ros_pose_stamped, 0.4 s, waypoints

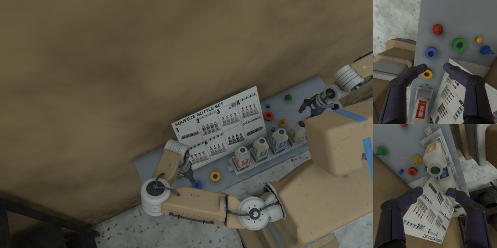R 325 -142 1025, 17 30 -94, -87 50 0, 45, tips 0 -31 146, 0 31 147. L 323 407 945, -1 -1 -100, 96 26 -1, 29, tips 0 24 146, 0 -22 147. Base. Camera -113 416 2286, 45 -7 -89, -40 -91 -13
right_pose: {position: {x: 0.3251, y: -0.1416, z: 1.0246}, orientation: {x: -0.492, y: 0.853, z: 0.086, w: 0.151}}
right_gripper: {position: 0.0446}
right_thumb: {thumb_x: 0.0000, thumb_y: -0.0306, thumb_z: 0.1461}
right_index: {index_x: 0.0000, index_y: 0.0306, index_z: 0.1471}
left_pose: {position: {x: 0.3231, y: 0.4065, z: 0.9449}, orientation: {x: -0.607, y: -0.795, z: 0.005, w: 0.001}}
left_gripper: {position: 0.0291}
left_thumb: {thumb_x: 0.0000, thumb_y: 0.0236, thumb_z: 0.1459}
left_index: {index_x: 0.0000, index_y: -0.0221, index_z: 0.1466}
base: {forward: 0.0000, left: 0.0000, turn_left: 0.000}

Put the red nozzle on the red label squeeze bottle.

right_pose: {position: {x: 0.3331, y: -0.2879, z: 1.0584}, orientation: {x: -0.500, y: 0.866, z: 0.003, w: 0.008}}
right_gripper: {position: 0.0444}
right_thumb: {thumb_x: 0.0000, thumb_y: -0.0301, thumb_z: 0.1460}
right_index: {index_x: 0.0000, index_y: 0.0307, index_z: 0.1470}
left_pose: {position: {x: 0.3173, y: 0.4724, z: 0.8548}, orientation: {x: -0.607, y: -0.795, z: 0.001, w: -0.002}}
left_gripper: {position: 0.0302}
left_thumb: {thumb_x: 0.0000, thumb_y: 0.0242, thumb_z: 0.1460}
left_index: {index_x: 0.0000, index_y: -0.0230, index_z: 0.1468}
